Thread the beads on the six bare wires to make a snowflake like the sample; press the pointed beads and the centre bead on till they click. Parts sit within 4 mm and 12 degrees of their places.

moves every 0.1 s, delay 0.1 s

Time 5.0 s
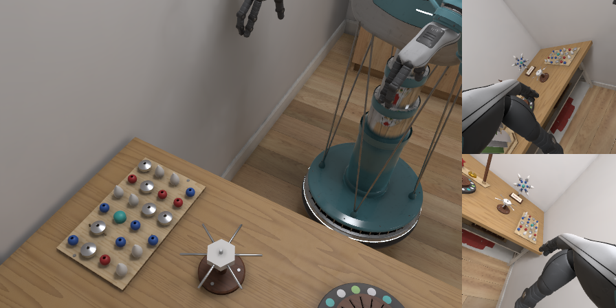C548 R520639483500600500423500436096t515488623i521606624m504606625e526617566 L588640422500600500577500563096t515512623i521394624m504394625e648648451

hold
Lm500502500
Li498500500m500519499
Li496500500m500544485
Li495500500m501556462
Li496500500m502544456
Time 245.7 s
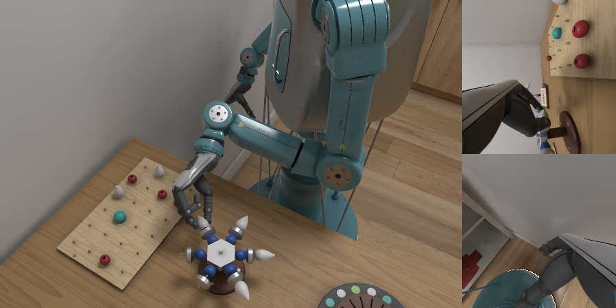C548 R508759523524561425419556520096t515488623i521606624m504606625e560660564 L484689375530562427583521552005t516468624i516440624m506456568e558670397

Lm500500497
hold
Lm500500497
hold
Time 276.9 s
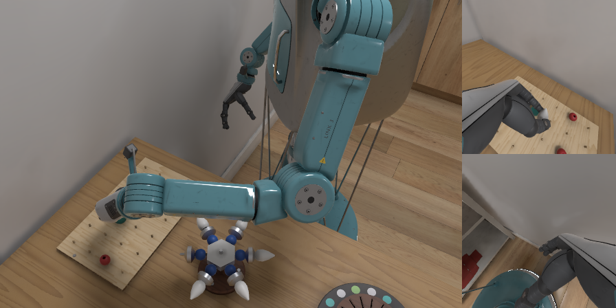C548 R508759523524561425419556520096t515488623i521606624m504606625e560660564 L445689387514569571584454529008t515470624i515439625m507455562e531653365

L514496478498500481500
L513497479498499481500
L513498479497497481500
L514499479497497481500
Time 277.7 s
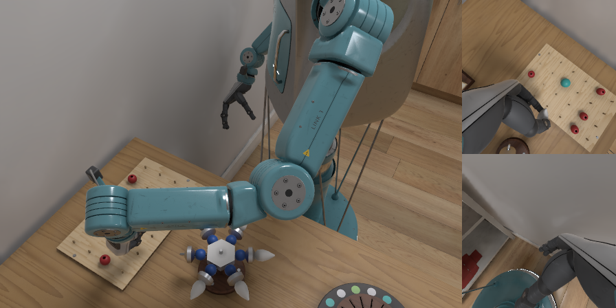C548 R508759523524561425419556520096t515488623i521606624m504606625e560660564 L458687368544559568544420541008t515470624i515439625m507455562e519641359

L513502481493495482500e487486497
L513502481493495483500e487485496
L513503481492495484500
L513504483492496484500
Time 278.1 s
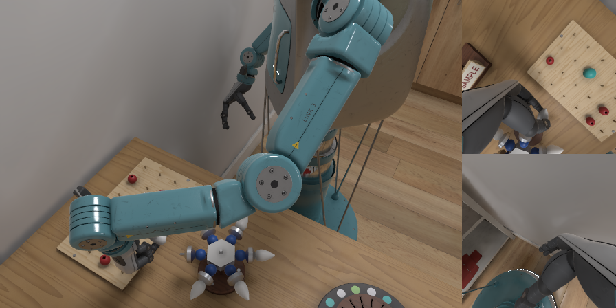C548 R508759523524561425419556520096t515488623i521606624m504606625e560660564 L464687360553554566519417552008t515470624i515439625m507455562e514635358

L512505486492496485500
L509506490493497488500
L507505493495498492500
L503503497497500496500
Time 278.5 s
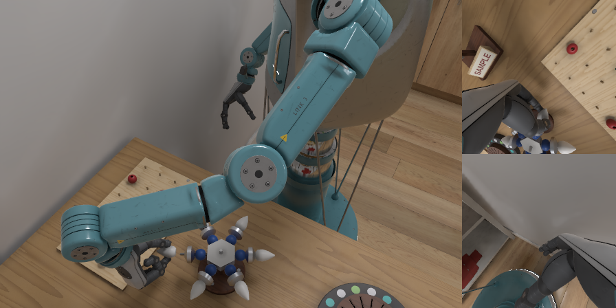C548 R508759523524561425419556520096t515488623i521606624m504606625e560660564 L468689355559550563503420560008t515470624i515439625m507455562e509633360

hold
hold
hold
hold
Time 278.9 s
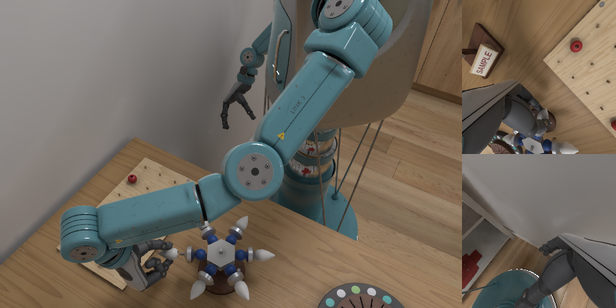C548 R508759523524561425419556520096t515488623i521606624m504606625e560660564 L469690355560550562501421562008t515470624i515439625m507455562e508632361

hold
L501501500
L502502500500499500500
L503501499
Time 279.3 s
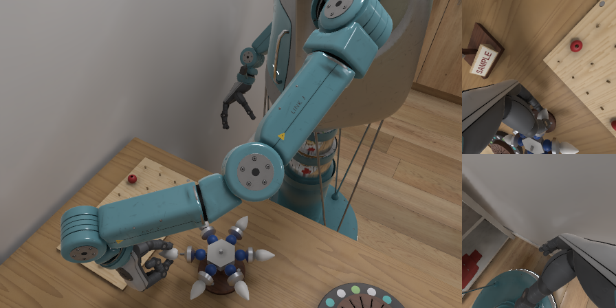C548 R508759523524561425419556520096t515488623i521606624m504606625e560660564 L469690355560550562501421562008t515470624i515439625m507455562e508633361

L504500499
L505500500
L505500501
L505500500
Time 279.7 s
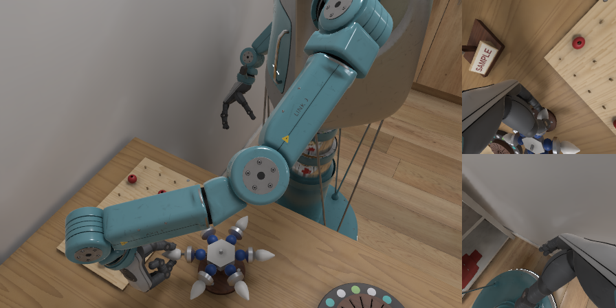C548 R508759523524561425419556520096t515488623i521606624m504606625e560660564 L471690355560550563501421562008t515470624i515439625m507455562e510633360

L504500500
L504500500e505497495
L503500500e505496494
L502500499
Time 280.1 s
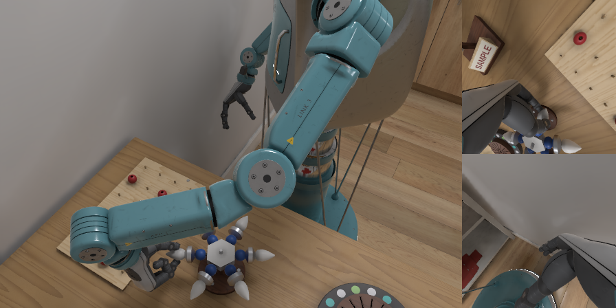C548 R508759523524561425419556520096t515488623i521606624m504606625e560660564 L472690355560550563501421562008t515470624i515439625m507455562e513634358

hold
hold
hold
Lt501494499i501506499
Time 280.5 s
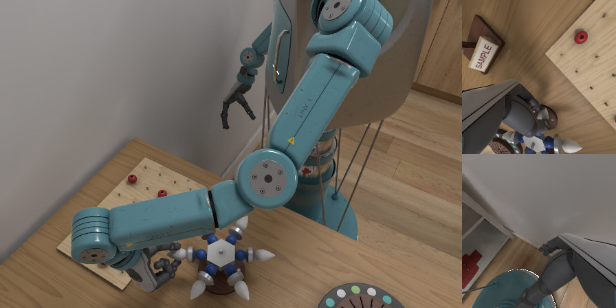C548 R508759523524561425419556520096t515488623i521606624m504606625e560660564 L473690354559550563501421562008t515470624i515439625m507455562e513633357

L501500500t500499500i500501500
Lt500501500i500499500
Lt500501500i500499500
Lt500502500i500498500
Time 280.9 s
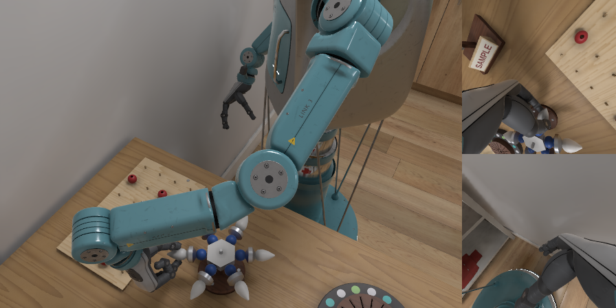C548 R508759523524561425419556520096t515488623i521606624m504606625e560660564 L473690354559550563501421562011t515472624i515437626m507455562e514633357

Lt500503500i500497500
Li500497499
Li500497500m500500502
Lt500499500i500498500m500502507
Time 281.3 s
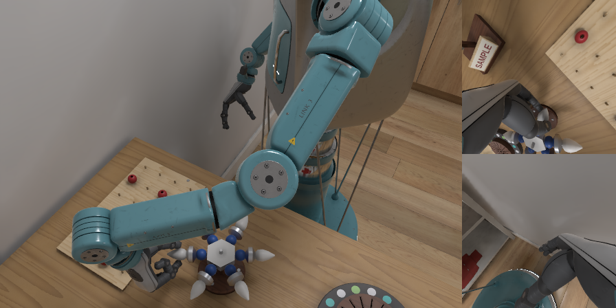C548 R508759523524561425419556520096t515488623i521606624m504606625e560660564 L473690354559550563501421562015t515474624i515434625m507455563e514633357

Lt500499500m500502507
Lm499501507
Lm499500505
Lm500500505
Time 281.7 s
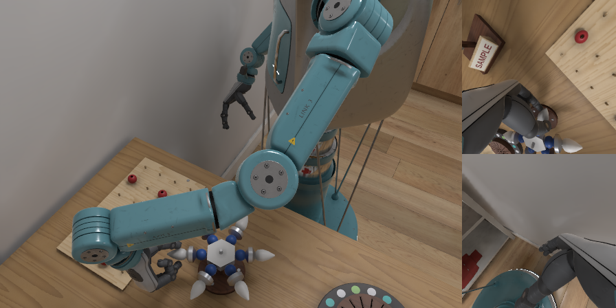C548 R508759523524561425419556520096t515488623i521606624m504606625e560660564 L473690354559550563501421562014t515473624i515433626m506457571e514633357

L498500500m500500502e498495498
L496500500m500500502e496494499
L495499500
L496499501
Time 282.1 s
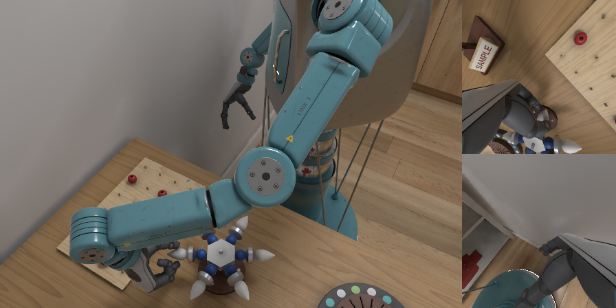C548 R508759523524561425419556520096t515488623i521606624m504606625e561660564 L472690355560550563501421562014t515473624i515433626m506457574e512632357

hold
L500500500
hold
hold
